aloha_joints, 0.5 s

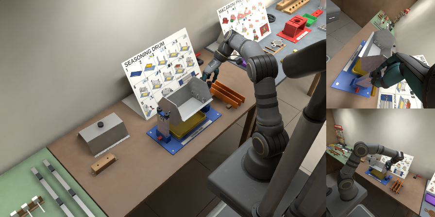R joints 20 26 -16 87 41 84 -119, 449 -136 190, 0 -1 -100, 29 96 -1, 18, tips 13 18 104, 12 60 106, 6 36 62. Torso joints 519. Base. Camera -169 741 1116, 50 -48 -72, -70 -72 -1
[0.352, 0.447, -0.285, 1.520, 0.723, 1.473, -2.078, 0.22, 0.013, 0.018, 0.104, 0.012, 0.060, 0.106, 0.006, 0.036, 0.062, 0.519, 0.000, 0.000, 0.000]

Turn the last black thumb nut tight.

[0.328, 0.766, -0.112, 1.011, 0.264, 1.995, -2.836, 0.22, 0.013, 0.018, 0.104, 0.013, 0.060, 0.106, 0.006, 0.037, 0.062, 0.519, 0.000, 0.000, 0.000]
